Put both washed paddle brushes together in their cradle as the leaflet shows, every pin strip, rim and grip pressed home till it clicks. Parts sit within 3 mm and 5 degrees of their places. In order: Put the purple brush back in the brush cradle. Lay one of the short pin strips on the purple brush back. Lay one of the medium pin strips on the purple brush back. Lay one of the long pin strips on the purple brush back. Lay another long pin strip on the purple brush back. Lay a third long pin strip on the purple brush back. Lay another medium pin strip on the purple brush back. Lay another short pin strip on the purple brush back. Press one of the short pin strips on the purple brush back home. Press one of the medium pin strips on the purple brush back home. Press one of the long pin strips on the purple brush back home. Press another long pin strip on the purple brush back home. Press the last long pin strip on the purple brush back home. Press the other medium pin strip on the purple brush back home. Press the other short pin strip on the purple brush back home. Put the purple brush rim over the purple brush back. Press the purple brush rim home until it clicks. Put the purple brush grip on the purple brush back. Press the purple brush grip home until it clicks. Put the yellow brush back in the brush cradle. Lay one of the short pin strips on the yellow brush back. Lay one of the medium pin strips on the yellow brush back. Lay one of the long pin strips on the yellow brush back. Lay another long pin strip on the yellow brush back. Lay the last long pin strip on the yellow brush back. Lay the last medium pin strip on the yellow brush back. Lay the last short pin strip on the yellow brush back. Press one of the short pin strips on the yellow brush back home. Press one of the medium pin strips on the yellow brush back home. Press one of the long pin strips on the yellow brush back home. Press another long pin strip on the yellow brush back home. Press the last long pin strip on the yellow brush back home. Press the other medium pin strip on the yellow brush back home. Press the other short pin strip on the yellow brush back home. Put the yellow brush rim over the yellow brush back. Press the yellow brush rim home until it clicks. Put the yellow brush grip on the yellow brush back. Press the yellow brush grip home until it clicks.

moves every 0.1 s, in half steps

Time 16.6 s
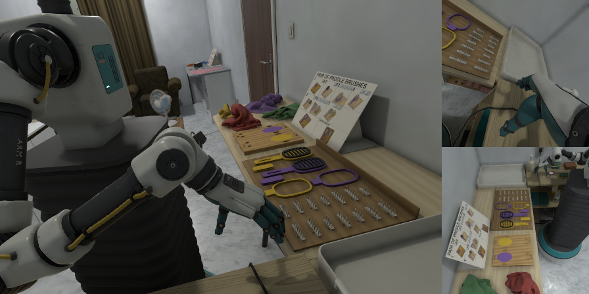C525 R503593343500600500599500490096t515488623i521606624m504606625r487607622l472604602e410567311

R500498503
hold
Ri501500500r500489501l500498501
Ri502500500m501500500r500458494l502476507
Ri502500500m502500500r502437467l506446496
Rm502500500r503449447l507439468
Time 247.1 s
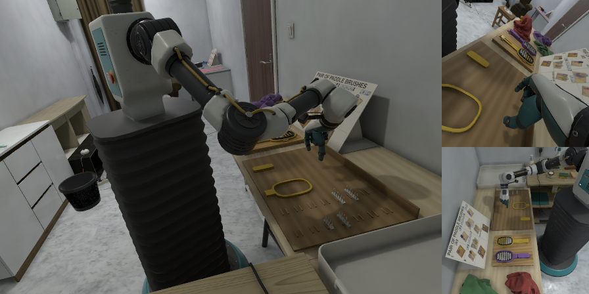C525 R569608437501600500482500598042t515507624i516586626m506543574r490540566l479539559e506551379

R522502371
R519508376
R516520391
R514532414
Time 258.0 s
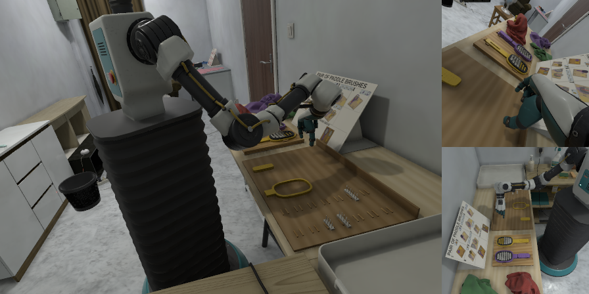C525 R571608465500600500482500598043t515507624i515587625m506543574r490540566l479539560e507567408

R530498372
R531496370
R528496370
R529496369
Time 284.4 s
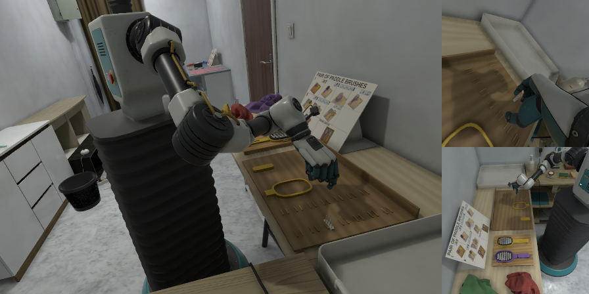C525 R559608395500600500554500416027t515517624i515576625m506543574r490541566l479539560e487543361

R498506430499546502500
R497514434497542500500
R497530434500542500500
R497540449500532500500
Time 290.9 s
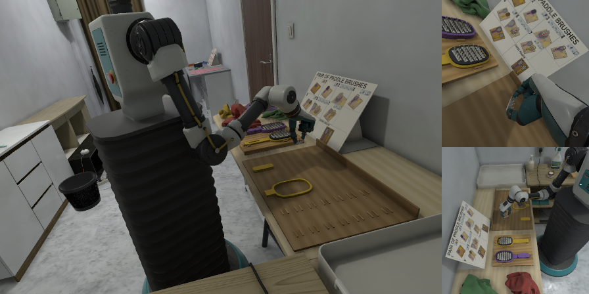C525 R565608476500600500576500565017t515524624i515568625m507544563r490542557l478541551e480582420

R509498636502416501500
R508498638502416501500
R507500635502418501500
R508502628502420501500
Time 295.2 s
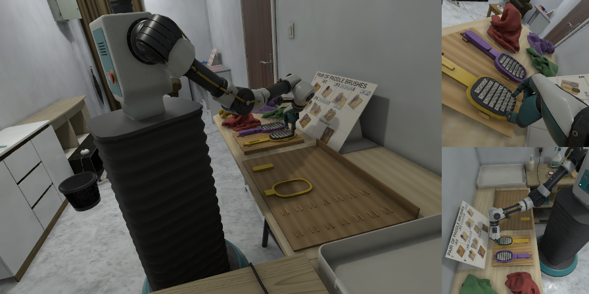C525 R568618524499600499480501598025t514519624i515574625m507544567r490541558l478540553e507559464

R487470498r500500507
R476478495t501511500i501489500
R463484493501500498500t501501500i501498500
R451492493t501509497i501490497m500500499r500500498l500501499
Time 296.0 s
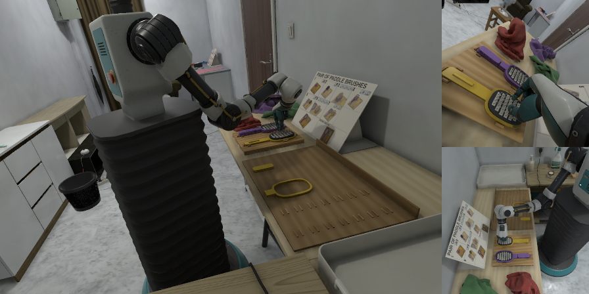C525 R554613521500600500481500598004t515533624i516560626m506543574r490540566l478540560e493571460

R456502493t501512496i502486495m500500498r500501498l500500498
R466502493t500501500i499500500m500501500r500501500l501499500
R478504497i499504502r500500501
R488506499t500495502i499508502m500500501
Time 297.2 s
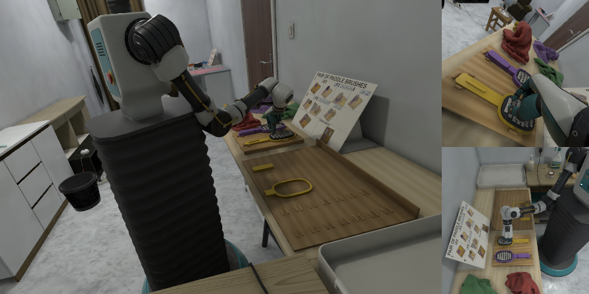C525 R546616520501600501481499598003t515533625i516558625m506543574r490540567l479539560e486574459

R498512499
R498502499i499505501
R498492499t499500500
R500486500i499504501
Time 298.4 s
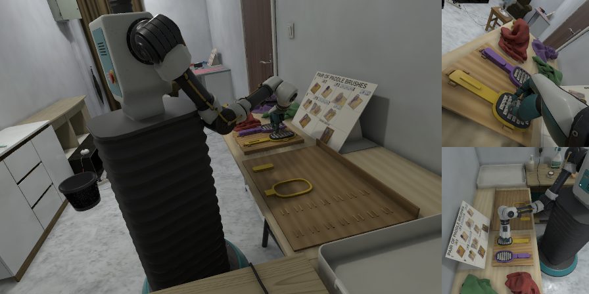C525 R550616521500600500481500598003t515533624i516560626m506543574r490540567l479539560e489573459

R497524498
R497526498
R497528498
R497522498
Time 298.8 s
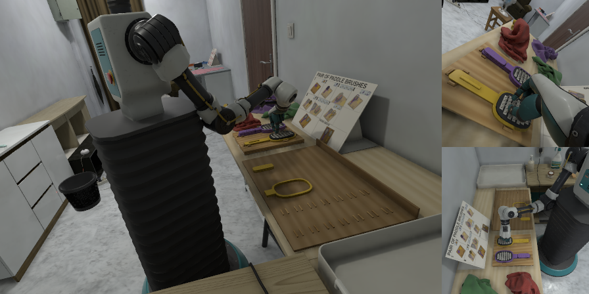C525 R550616521501600501481499598004t515533624i516560625m506543574r490540567l479539560e490572459

R497512498t500501500
R497502498
R497492498
R498486499i500501500
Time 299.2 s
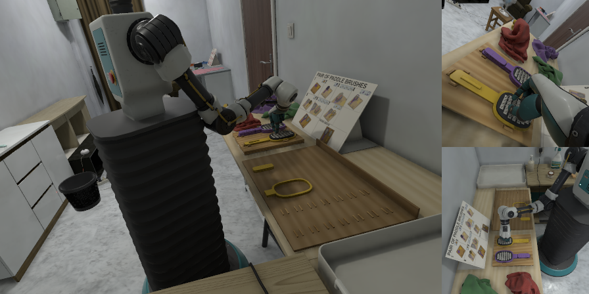C525 R550616520500600500481500598003t515534624i516561626m506543574r490540567l479539560e489573459

R502484501
R508488503
R515494503i499500500
R515502503i500499500
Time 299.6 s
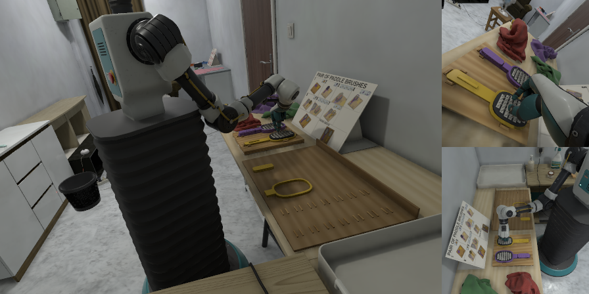C525 R553614521500600500481500598003t515534624i515561626m506543574r490540567l479539560e491572459

R508508503
R502514501
R497516500
R498520499i500501500
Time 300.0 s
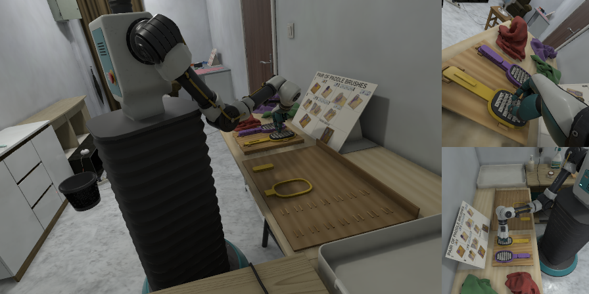C525 R554616521500600501481500598003t515533624i516559625m506543574r490540567l479539560e493571460

R497524498t499500500
R497526498i499502500
R497526498
R498522499
R498512499i499502501
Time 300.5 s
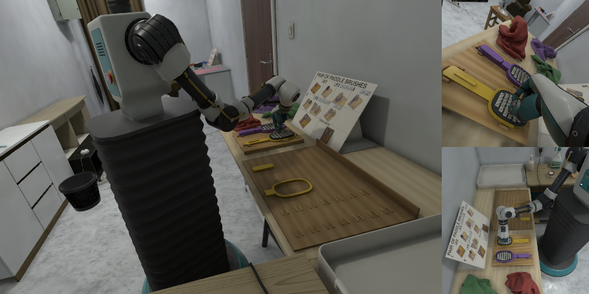C525 R553616521501600501481500598003t515534624i516560625m506543574r490540567l479539560e493571460

R498502499t500502500i500499500r500500499
R498492499t501507498i501494498m500500498r500500497l500501498
R498488499t501510497i502491497m500500497l500500497
Rt500497501i500502501m500500501r500500501l500500501
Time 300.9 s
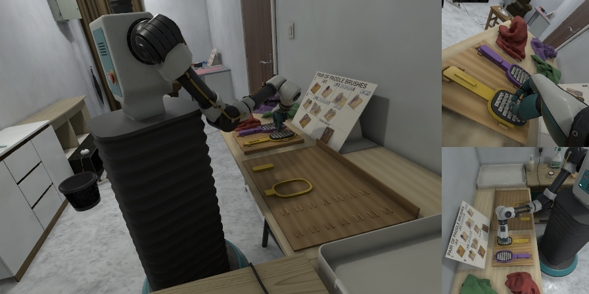C525 R554615521500600500481500598000t516540623i517554623m506543573r490540564l479539558e493571460

Ri499506502m500500502r500500502l500500502
hold
hold
R510494503
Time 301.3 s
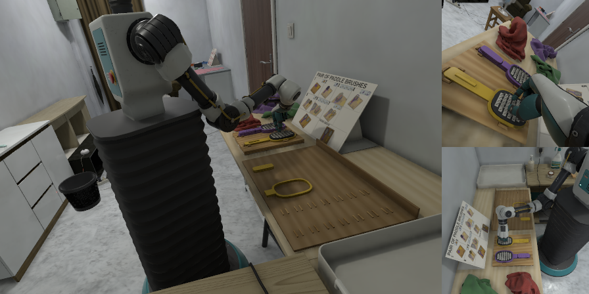C525 R554615521500600500481500598003t515534625i516560625m506544575r490540566l479539560e493571460

R521494505
R519500504
R508508503
R499514502
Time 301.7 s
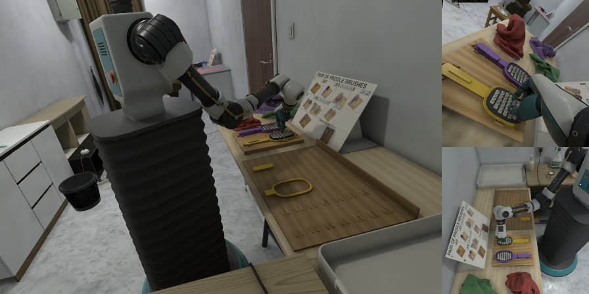C525 R557616522500600500481500598004t515533625i516560625m506544575r490540566l479539560e496569460

R497516500
R496522499
R496526499t499501499
R497526498
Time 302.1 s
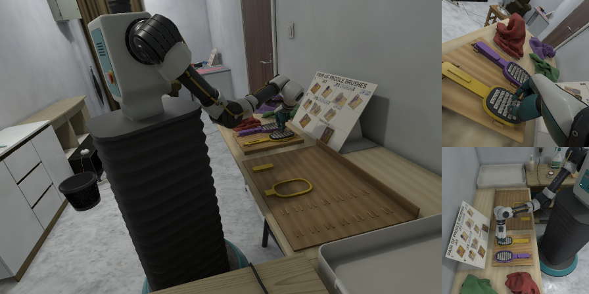C525 R557616522501600501481500598004t516532625i516559625m506544575r490540566l479539560e496568460

Ri499502501
R497516498t499502500
R497506498t499504499i500498499m500500499l500500499
R497496498t500510497i501492497m500500497r500500497l500500497
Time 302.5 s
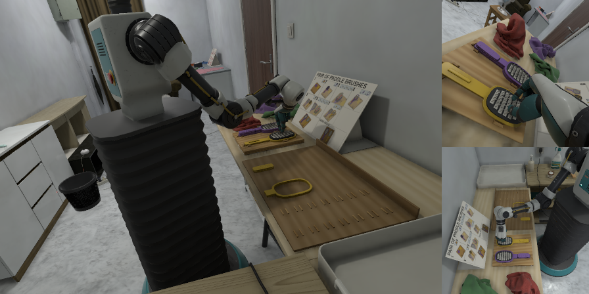C525 R557616522500600500481500598004t515533624i516560625m506544574r490540566l479539560e496569460

R498488499t501512496i502489496l501500497
R500482500t501507498i501493498m500500497r500500497
R503484502t501505499i501495499m500500497r500500497l501501497
R510492503t500493503i499508503m500500502r500500502l500500502
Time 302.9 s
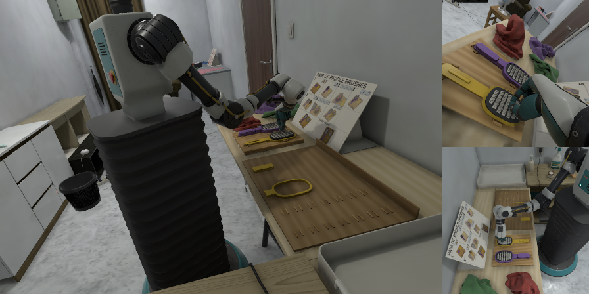C525 R558614522500600500481500598000t516540622i517552623m506544571r490540563l479539556e497568460

R517498504m500500502r500500502l500500502
R513506502r500501503l500500502
R504512501m500500502r500500502l500500502
R499516502
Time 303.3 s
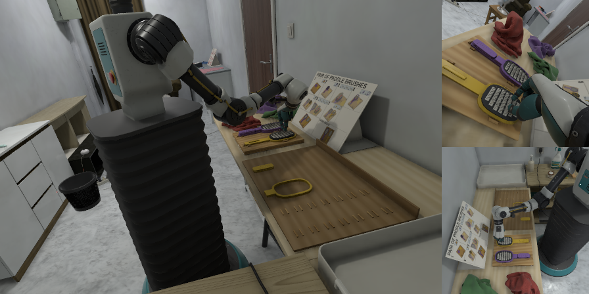C525 R561615522500600500481500598003t515534625i516560626m506544573r490540565l479539558e499566461

R497516500
R496522499t499500500
R496526499i499502500
R497526498
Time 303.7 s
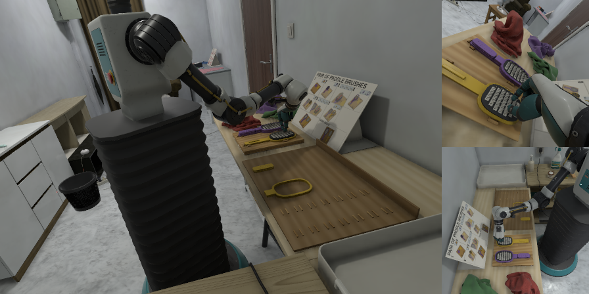C525 R561616523501600501481500598003t516533625i516559625m506544574r490540566l479539560e500566461

Ri499503500
R498516499t499500500
R497506500
R497496500i499502501
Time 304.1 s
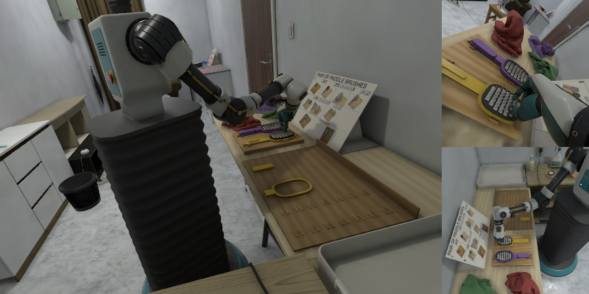C525 R561616522500600500481500598003t516534624i516560625m506544574r490540566l479539560e500566461

R497488500
R500484500t498500500
R504484501t499500500i500499500
R510490503t501500500
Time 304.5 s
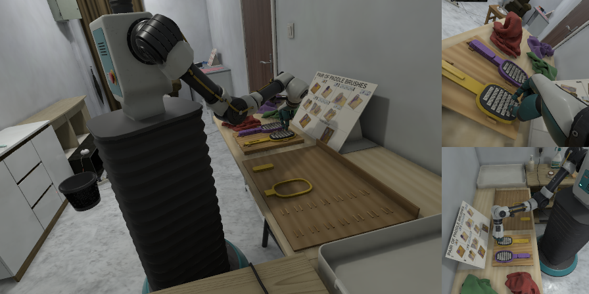C525 R562614523500600500481500598004t514533624i515561626m506544574r490540566l479539560e500566461

R515498503t501500500
R512506504
R505512503
R499516502
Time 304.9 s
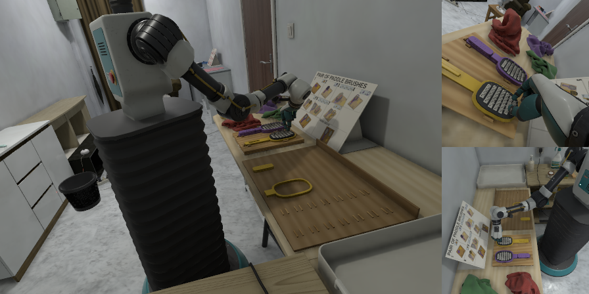C525 R564616523500600500481500598004t515533624i515560626m506544574r490540566l479539560e503564462

R497516500
R497522498
R497526498i500501500
R497526498
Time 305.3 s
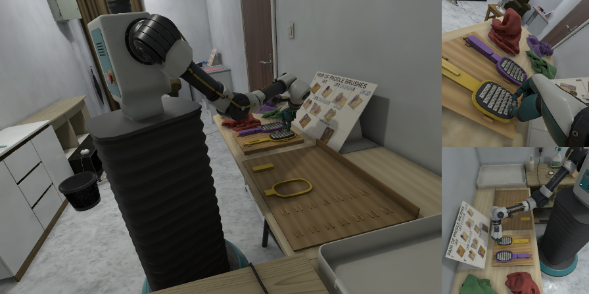C525 R564616523501600501481499598004t515532624i516560625m506544574r490540566l479539560e503563462

hold
R497518498t499502500
R497506498i499501500
R497496498
R498488499
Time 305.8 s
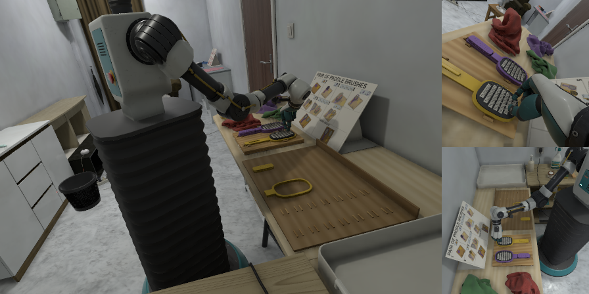C525 R564616523500600500481500598003t515534624i515561625m506544574r490540566l479539560e503564462

R500484500
R503484502t500499500
R510490503
R515498503
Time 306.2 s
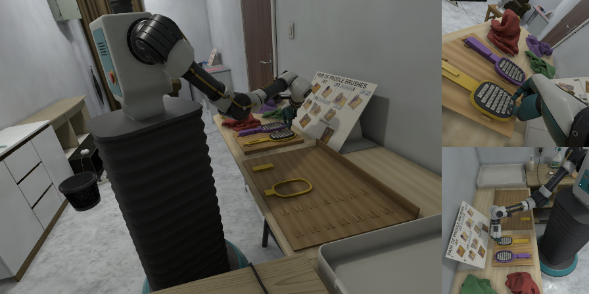C525 R565614523500600500481500598003t515534624i515561625m506544574r490540566l479539560e504562463

R512506504
R506512502
R500516500
R497516500
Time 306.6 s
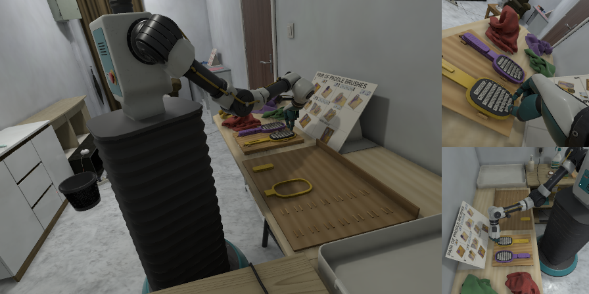C525 R568616524500600500481500598004t515533625i516560625m506544574r490540566l479539560e507560463

R497522498
R497526498
R497526498t500502500i500501501
R497524498
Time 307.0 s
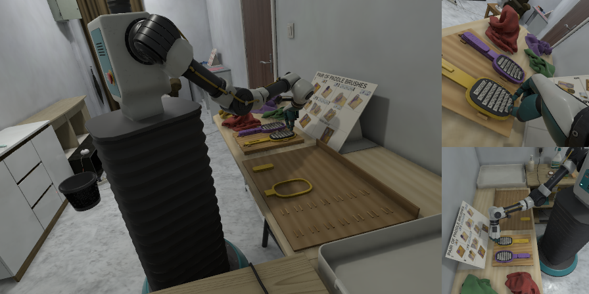C525 R568616524501600501481499598005t515532625i516560625m506544574r490540566l479539560e507559464

R497516498
R496506495t500503499
R497496498i499502501
R497488498
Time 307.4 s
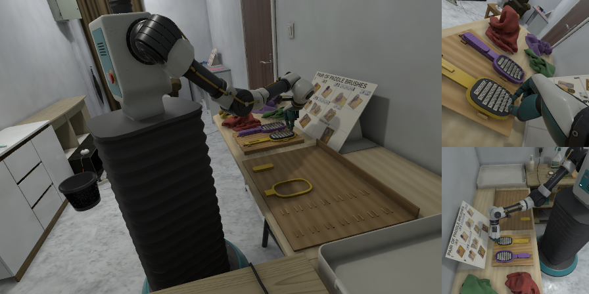C525 R568616524500600500481500598003t515534624i516560626m506544574r490540566l479539560e506560463

R496480499
R496476499t500499500
R496482499i500499499
hold
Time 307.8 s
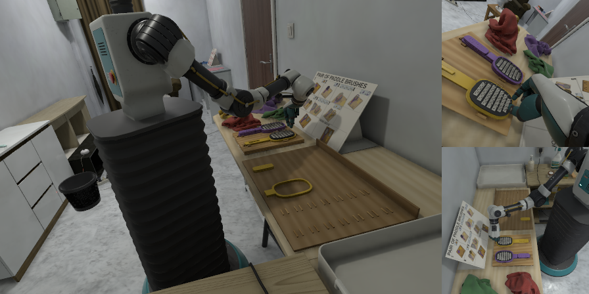C525 R568613524500600500481500598003t515534624i515561626m506544574r490540566l479539560e506561463

R497496500
hold
hold
R497490500
R497484500
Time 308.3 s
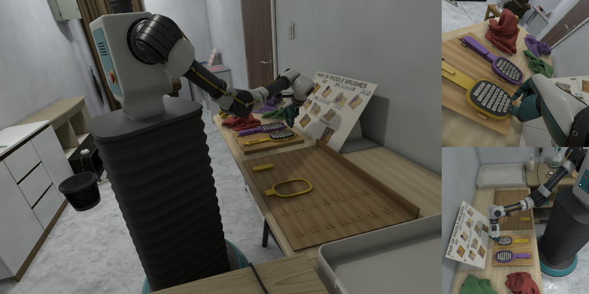C525 R568612524500600500481500598003t515534624i516560625m506544574r490540566l479539560e506561463

R497484500
R497488500
R497492500
hold
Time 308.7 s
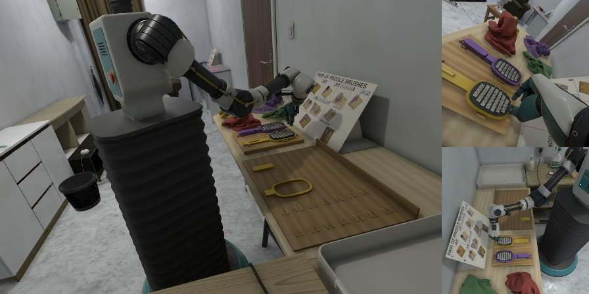C525 R568610524500600500481500598003t515534624i516560625m506544574r490540566l479539560e506561463

hold
hold
B500507495
B501520486
B502534476
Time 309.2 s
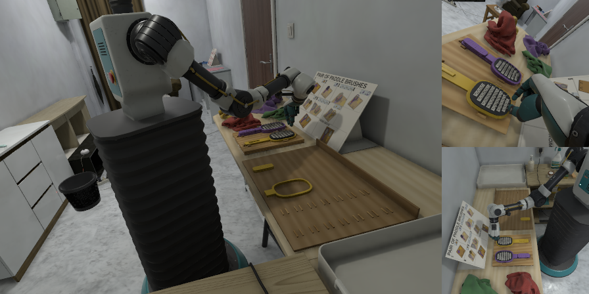C525 R568610523500600500482500598003t515534624i516560625m506544574r490540566l479539560e504561465

B504546467
B505555461
B505560458
B505561457
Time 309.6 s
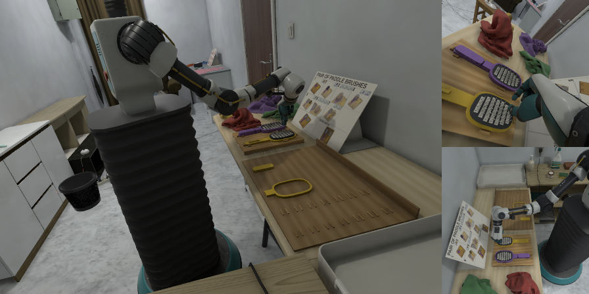C525 R562610528500600500492500600003t515534624i516560625m506544574r490540566l479539560e492560477

B505557459
B504551463
B503542470
B502529480
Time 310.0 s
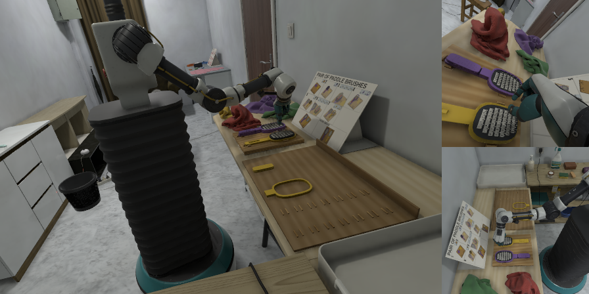C525 R557610532500600500504500600003t515534624i516560625m506544574r490540566l479539560e483560488

B501514490
hold
hold
hold
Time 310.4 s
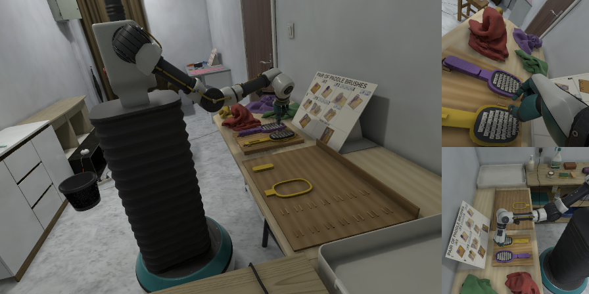C525 R556610533500600500507500600003t515534624i516560625m506544574r490540566l479539560e481561490

hold
hold
hold
hold
